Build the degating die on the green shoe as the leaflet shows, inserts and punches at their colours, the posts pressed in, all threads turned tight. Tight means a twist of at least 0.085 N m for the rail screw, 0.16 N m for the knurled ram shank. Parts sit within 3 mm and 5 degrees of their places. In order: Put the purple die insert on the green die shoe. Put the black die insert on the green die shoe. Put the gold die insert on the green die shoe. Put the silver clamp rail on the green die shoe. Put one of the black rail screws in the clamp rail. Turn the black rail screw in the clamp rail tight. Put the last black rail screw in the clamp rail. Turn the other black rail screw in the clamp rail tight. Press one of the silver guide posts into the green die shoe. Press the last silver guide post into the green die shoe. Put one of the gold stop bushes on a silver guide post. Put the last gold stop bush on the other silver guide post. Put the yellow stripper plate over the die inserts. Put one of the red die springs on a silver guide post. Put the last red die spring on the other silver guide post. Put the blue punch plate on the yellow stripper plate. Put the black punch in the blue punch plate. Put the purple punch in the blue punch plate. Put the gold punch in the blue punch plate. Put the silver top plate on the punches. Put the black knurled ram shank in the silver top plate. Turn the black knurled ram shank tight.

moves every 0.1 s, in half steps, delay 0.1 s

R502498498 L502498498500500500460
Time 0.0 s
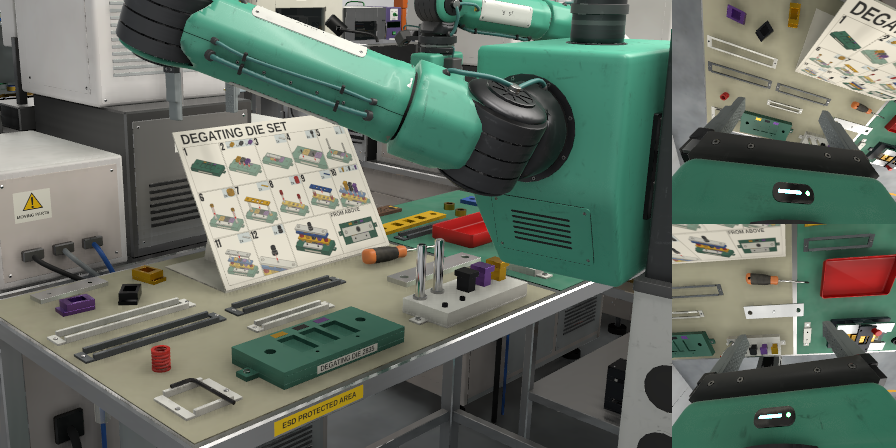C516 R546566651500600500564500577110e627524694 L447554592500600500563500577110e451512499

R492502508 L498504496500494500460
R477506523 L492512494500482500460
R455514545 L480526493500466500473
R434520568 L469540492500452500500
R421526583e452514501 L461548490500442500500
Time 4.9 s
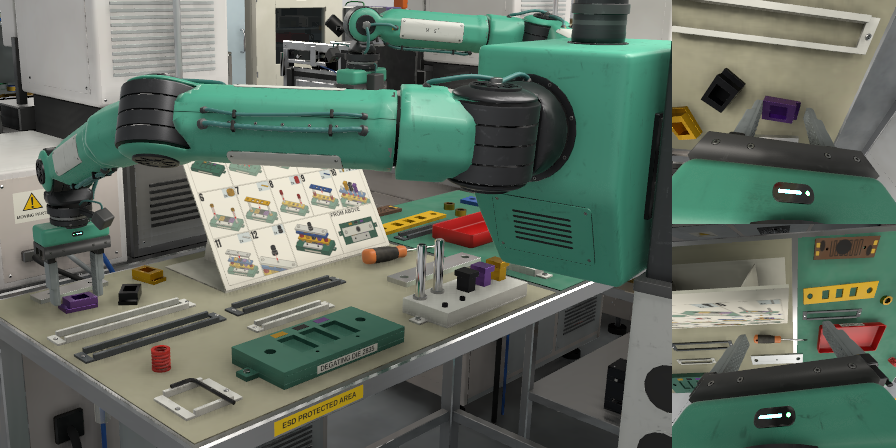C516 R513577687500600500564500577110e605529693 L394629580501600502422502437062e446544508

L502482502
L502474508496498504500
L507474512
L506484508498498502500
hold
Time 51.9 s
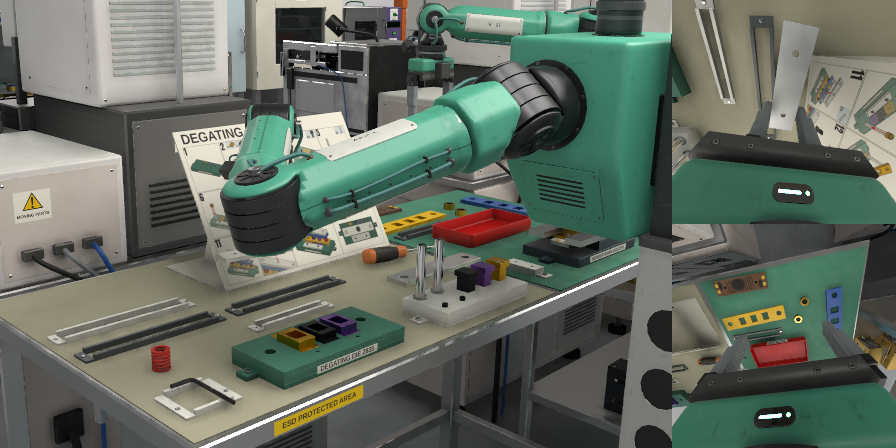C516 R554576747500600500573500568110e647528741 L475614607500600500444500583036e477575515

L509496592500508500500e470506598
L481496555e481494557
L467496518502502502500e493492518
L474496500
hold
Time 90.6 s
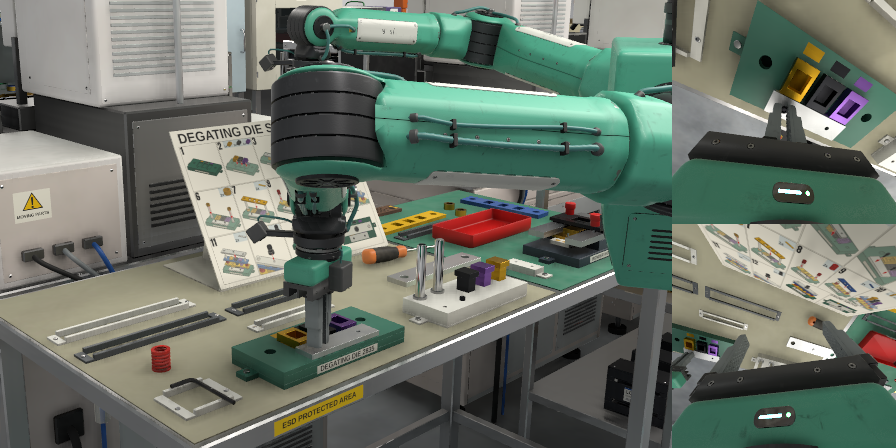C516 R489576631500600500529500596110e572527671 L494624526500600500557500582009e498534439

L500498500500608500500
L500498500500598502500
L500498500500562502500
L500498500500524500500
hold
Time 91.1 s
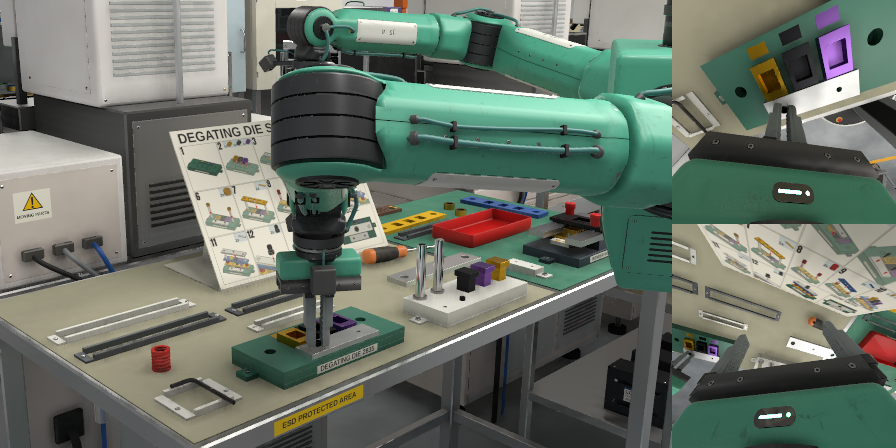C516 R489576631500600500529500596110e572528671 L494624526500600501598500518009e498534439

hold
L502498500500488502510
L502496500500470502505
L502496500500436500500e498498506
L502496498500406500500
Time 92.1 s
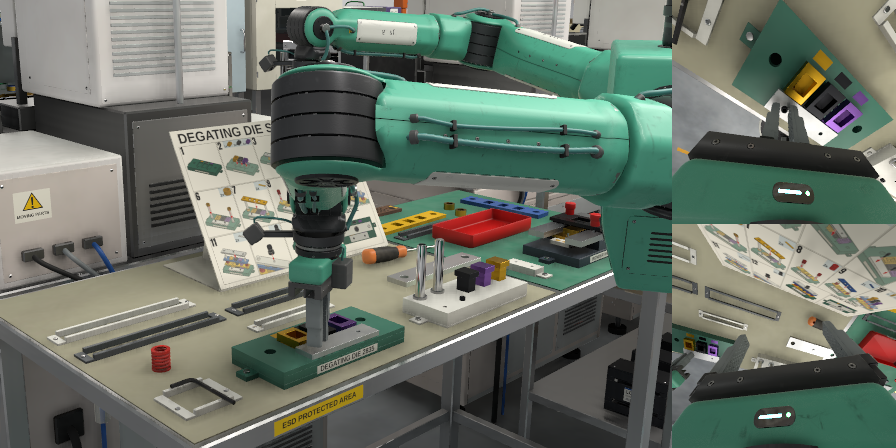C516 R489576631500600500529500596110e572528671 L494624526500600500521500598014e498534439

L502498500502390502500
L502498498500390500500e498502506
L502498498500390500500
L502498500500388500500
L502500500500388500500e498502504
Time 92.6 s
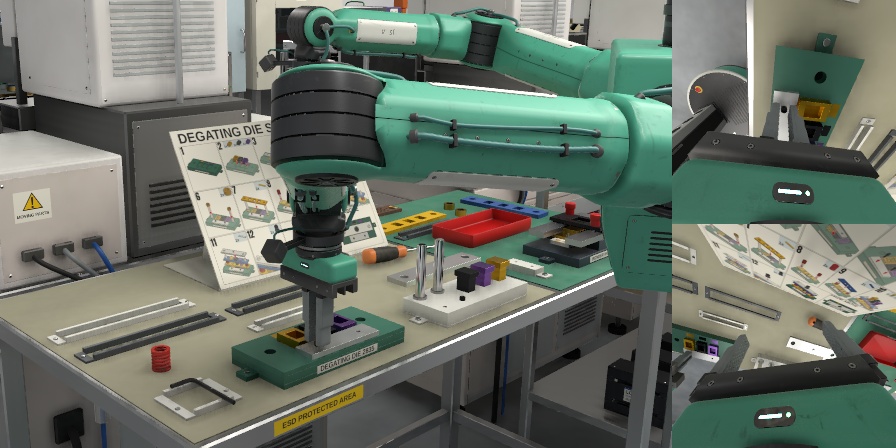C516 R489576631500600500529500596110e572528671 L494624526500600500427500568014e498533439

L500498498502390502500
L502498498500390502500
L502498500500388500500e498502504
L502498500502388500500
L502498500502390502500
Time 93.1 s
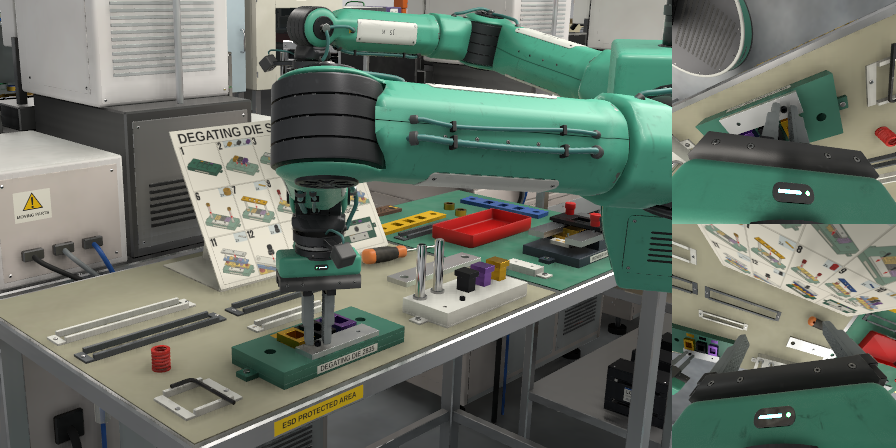C516 R489576631500600500529500596110e572528671 L494624526500600500404500471014e498534439

L502500498500390500500e498500506
L502500498500388500500
L502498500500388500500
L502498500500388500500
L502498498500388500500e498502506
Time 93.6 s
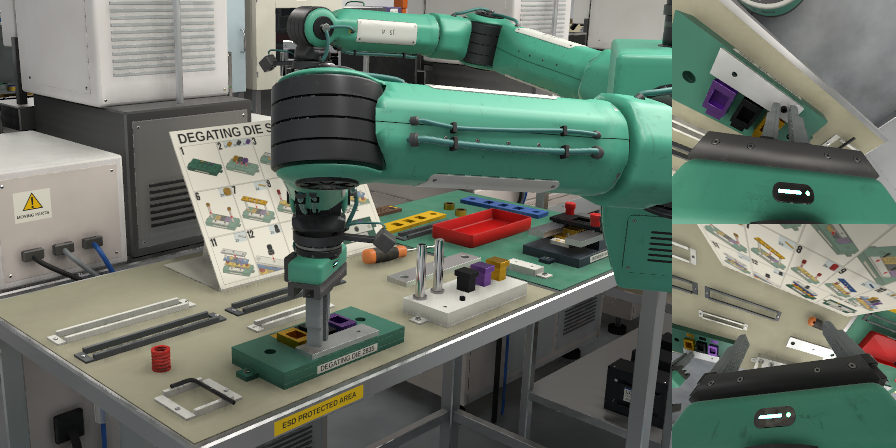C516 R489576631500600500529500596110e572528671 L494624526500600500477500403014e498534439

L502498498500390502500
L502498500500390502500
L502500500500388500500e498504504
L502502498502394500500
L502502498502424500500
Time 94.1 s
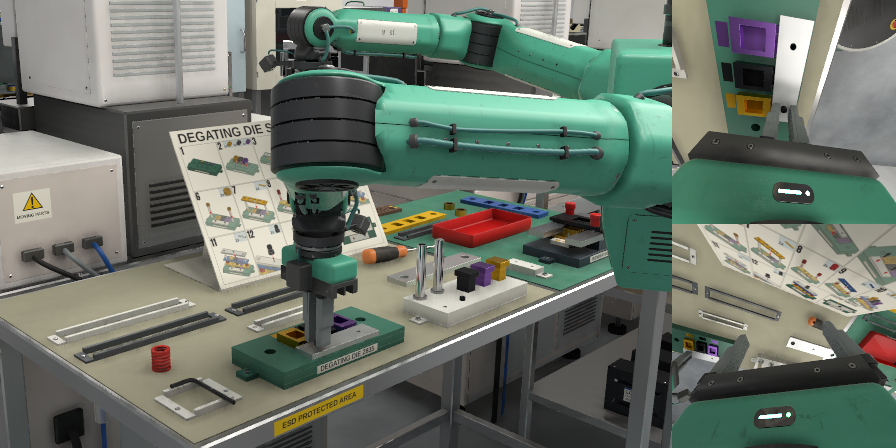C516 R489576631500600500529500596110e572528672 L494624526500600500572500431014e498535439

L502502498500456500486
L500500500500482500500
hold
L502500500500500500500
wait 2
L502500500500544500500e498494506
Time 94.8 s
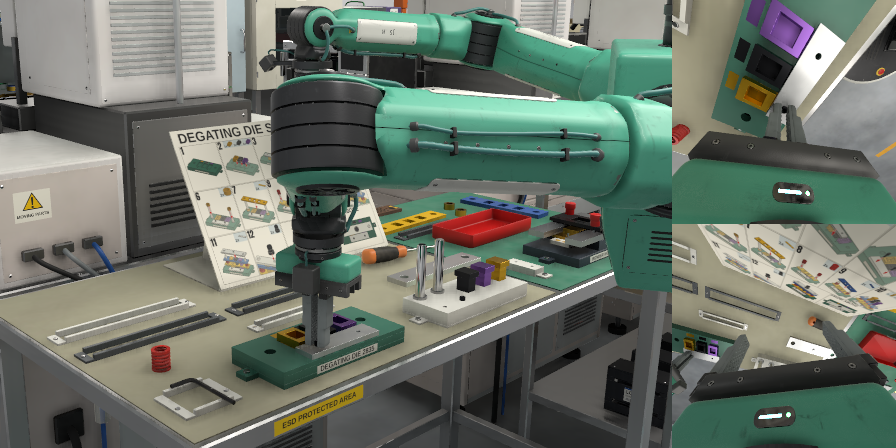C516 R489576631500600500529500596110e572528671 L494624526500600500589500455009e498536439

L502500500500590500500
L502500500500606500500
L502500500500606500500
L502500500500608500500e498496508
L502500498500608500500
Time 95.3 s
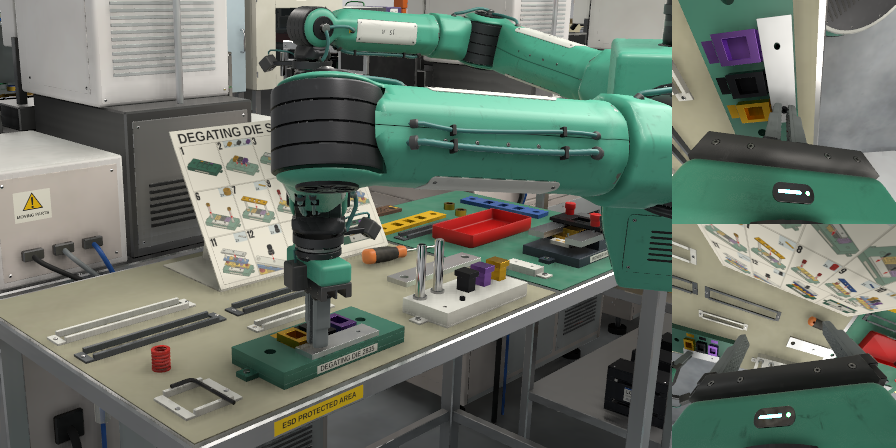C516 R489576631500600500529500596110e572528671 L494624526500600501537501407009e498535439

L502500498498608500500
L502500498498606500500
L502500498500606500500e498502506
L502500498500608500500
L502500498500606500500
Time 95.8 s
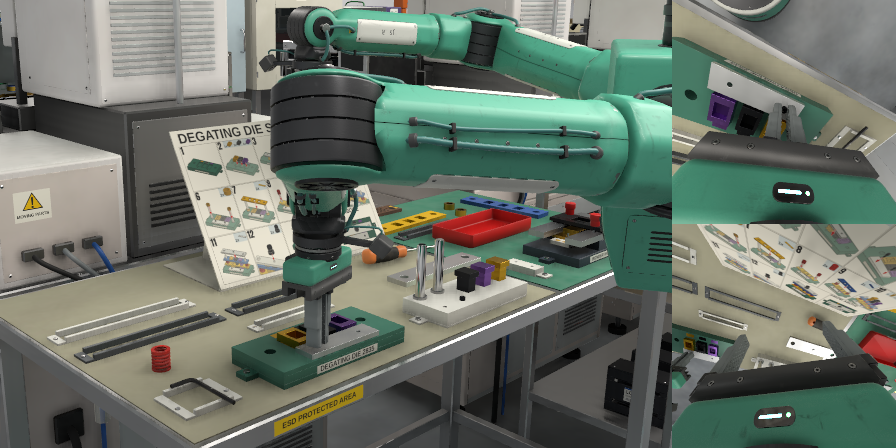C516 R489576631500600500529500596110e572528671 L494624526500600500441500419008e498534439

L502500498500606500500e498502506
L502500498500608500500
L502500498500608500500
L502500498498606500500e498496508
L502500498498606500500
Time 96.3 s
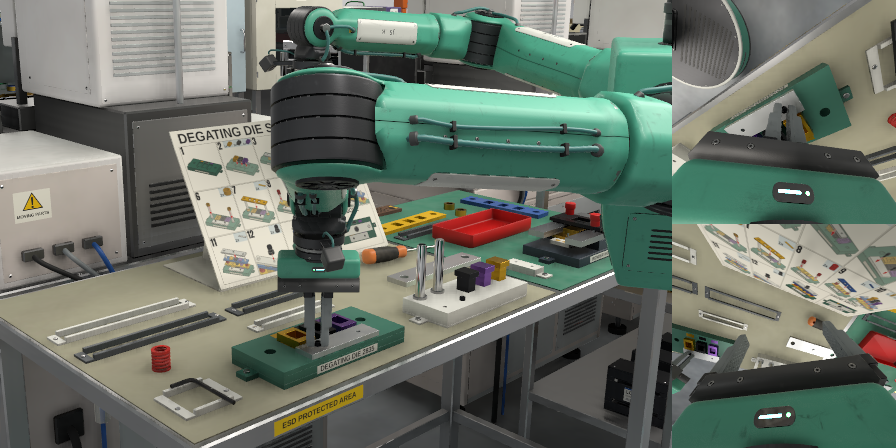C516 R489576631500600500529500596110e572528672 L494624526500600501400500506008e498534439

L502500498498606500500
L500500498500608500500
L500500498500608500500e500500500
L500500498500606500500
L500500498498606500500
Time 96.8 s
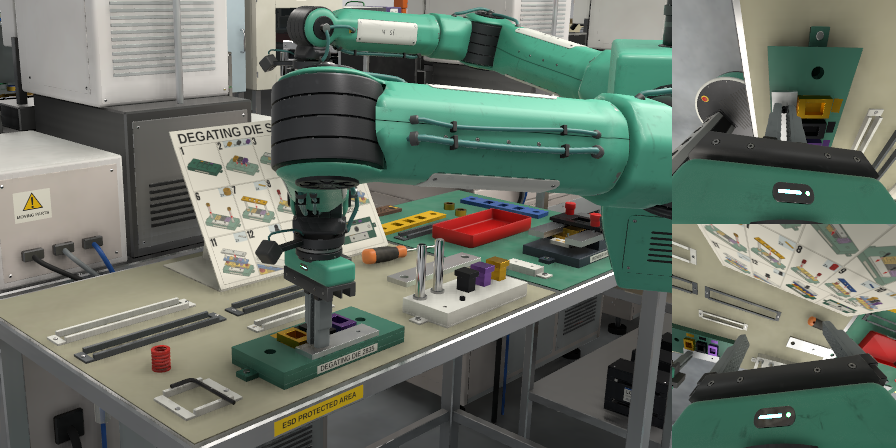C516 R489576631500600500529500596110e572528671 L494624526500600501452499588008e498534439

L500500498498606500500e498496504
L500500498500606500500
L500500498500608500500
L500500498500608500500e498500504
L500500500500606500500
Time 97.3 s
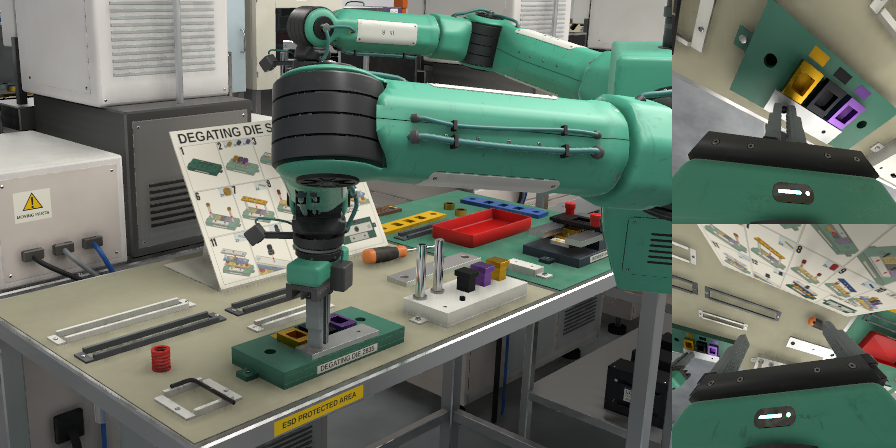C516 R489576631500600500529500596110e572528671 L494624526500600501548499588008e498534439

L500500500498606502500
L500500500500600502500
L500500500500564500500e498498506
hold
hold
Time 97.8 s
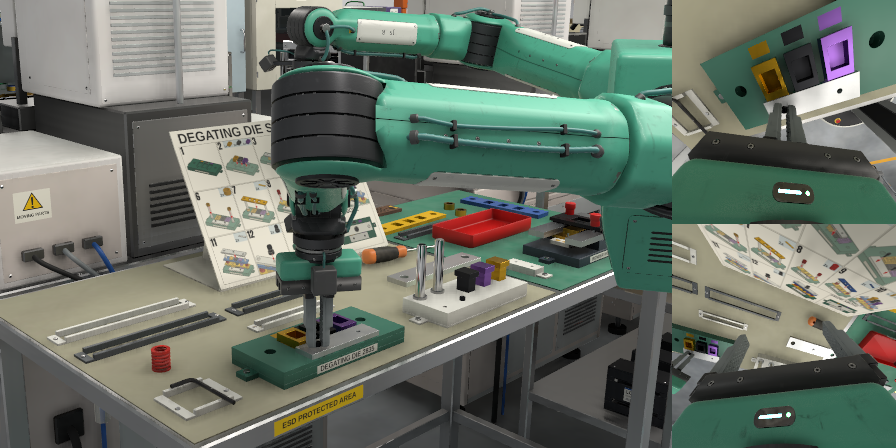C516 R489576631500600500529500596110e572528671 L494624526500600500598500520008e498533440

hold
L502498500500488502510
L502496500500470502505
L502494500502438500500
L502494500502408500500
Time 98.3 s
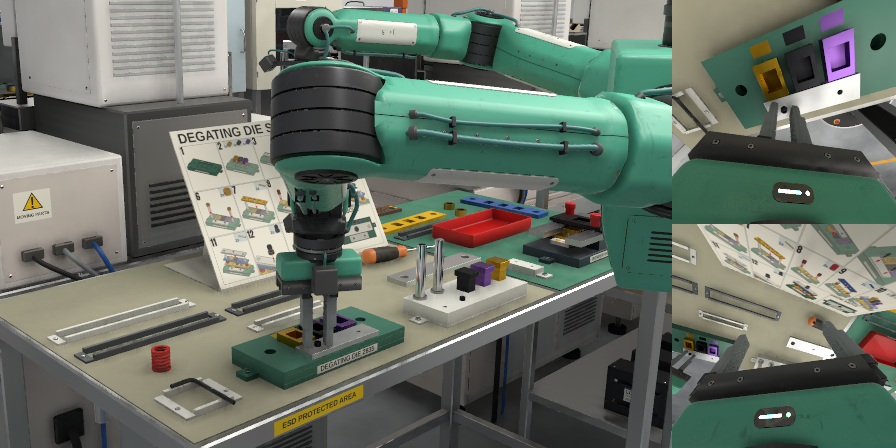C516 R489576631500600500529500596110e572528671 L494624526500600500596500528013e498533440

L502496498500392500500e498500506
L502498498500390500500
L502498500500390500500
L502498500500390500500e498500504
L500498498500388502500
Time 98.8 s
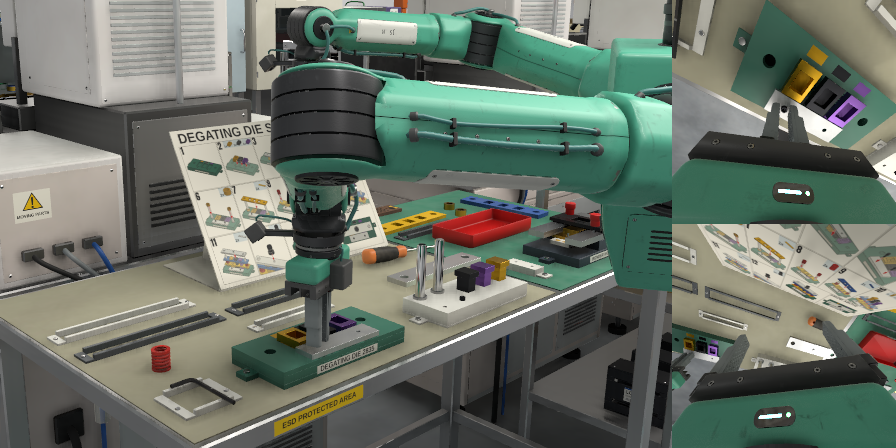C516 R489576631500600500529500596110e572528672 L494624526500600500532500595013e498534439

L502498498502388502500
L502498500502390500500e500502500
L502498500500390500500
L502498500500390500500
L502498498502390502500e500500502
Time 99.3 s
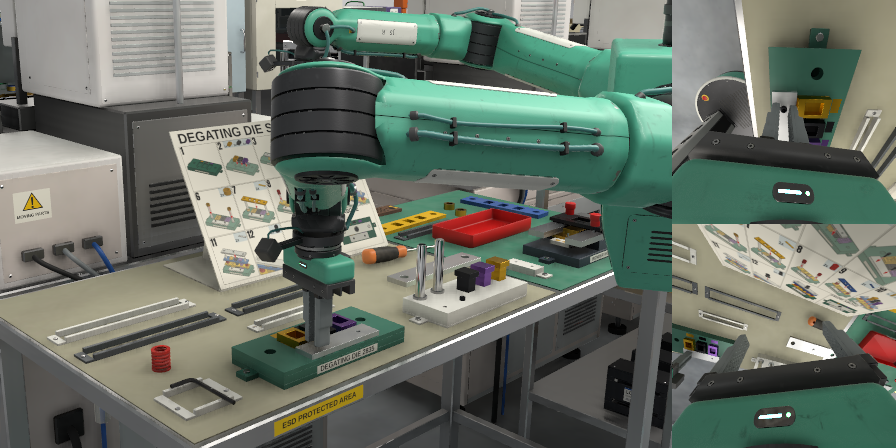C516 R489576631500600500529500596110e572528672 L494624526500600500435500576013e498533440

L502498498500390502500
L502498500500390500500
L502500500502390500500e498504504
L500500498502390500500
L502498498500390500500
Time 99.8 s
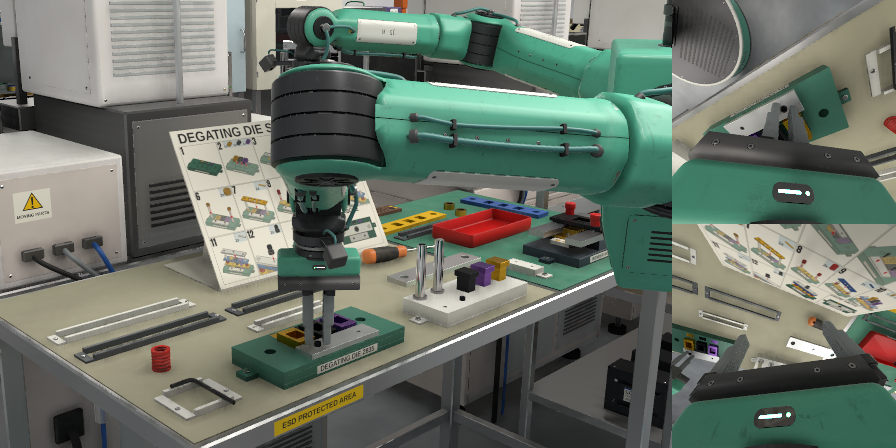C516 R489576631500600500529500596110e572528671 L494624526500600500402500482013e498533439

L502498498500390500500e500500502
L502498500500390502500
L502498500500390502500
L502498500500390500500e498500502
L502500498500390500500
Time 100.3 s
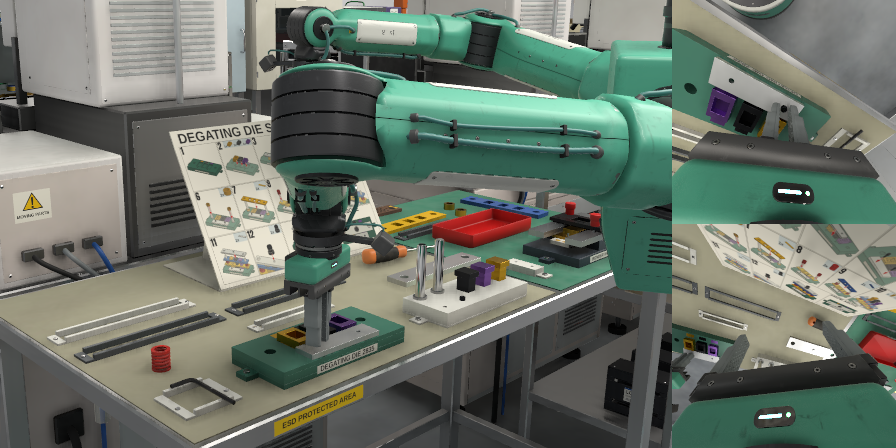C516 R489576631500600500529500596110e572528671 L494624526500600500465500406013e498534439

L502498500500390500500
L502498500500390500500e498502504
L502500498500390502500
L502502498500396502500
L502504500502424500500e498506504
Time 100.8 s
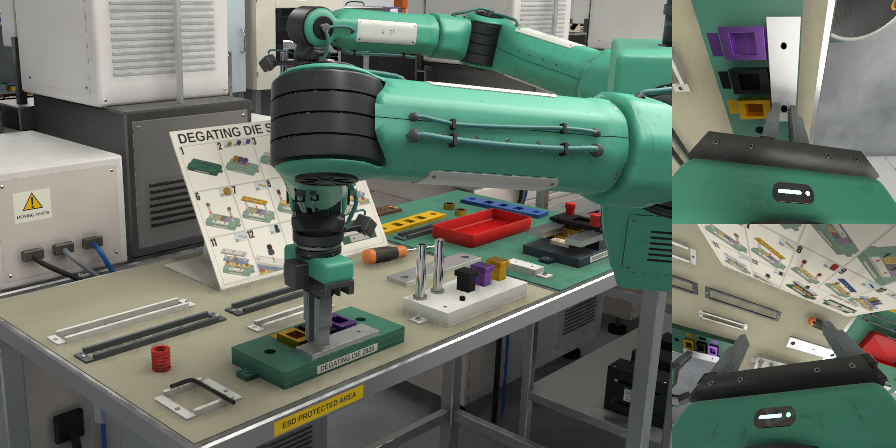C516 R489576631500600500529500596110e572528671 L494624526500600500562500422013e498534439

L502502500502456500487
L502500500500480500500
hold
hold
hold
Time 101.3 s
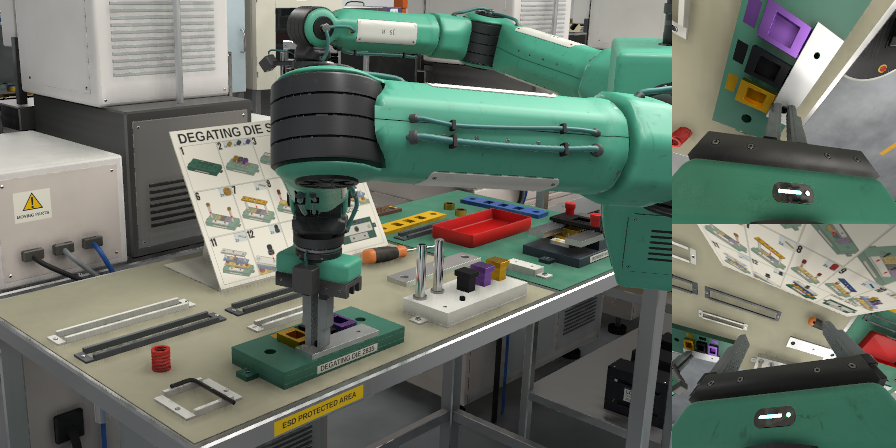C516 R489576631500600500529500596110e572528672 L494624526500600500588500452009e498534439

hold
L502500498500544500500
L502500498500586500500
L502500498500602500500e500498502
L502500498500602500500
L502500500498602500500
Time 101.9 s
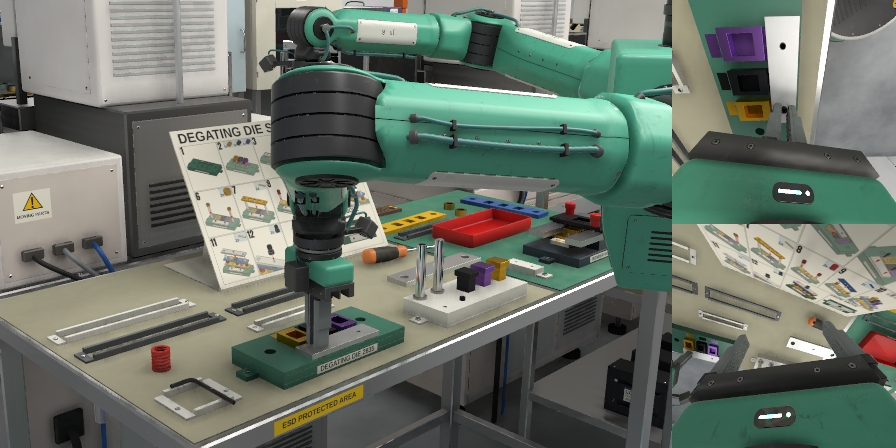C516 R489576631500600500529500596110e572528671 L494624526500600501545501411009e498534439

L502500498498604500500
L502500498500604500500e498500506
L502500498500604500500
L502500498500604500500
L502500498500602500500e500500502
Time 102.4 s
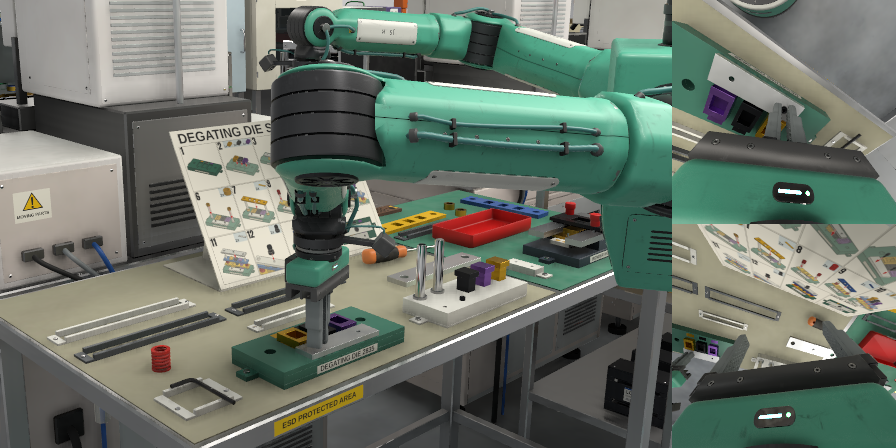C516 R489576631500600500529500596110e572528671 L494624526500600501451500413009e498534439

L502500498498602500500
L502500498498604500500
L502500498500604500500e498500504
L502500498500602500500
L502500498498604500500
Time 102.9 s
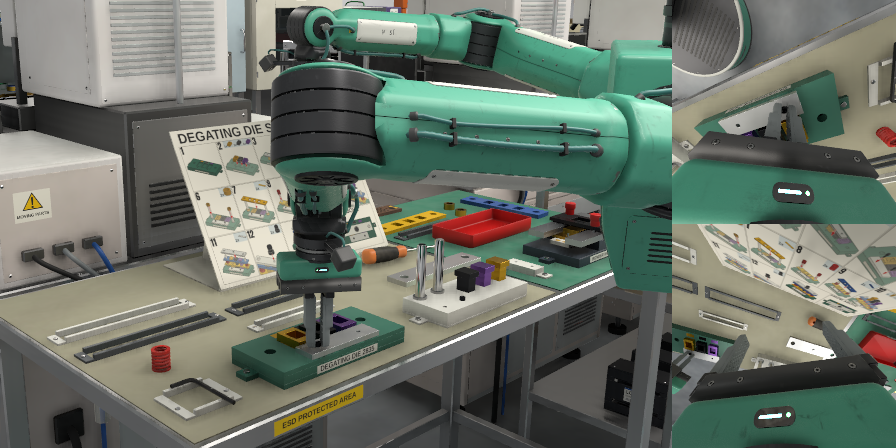C516 R489576631500600500529500596110e572528671 L494624526500600501400500491009e498533440

L502500498498604500500
L502500498500604498500e498502506
L502500498500602498500
L502500498500602500500
L500500498498602500500e498500506
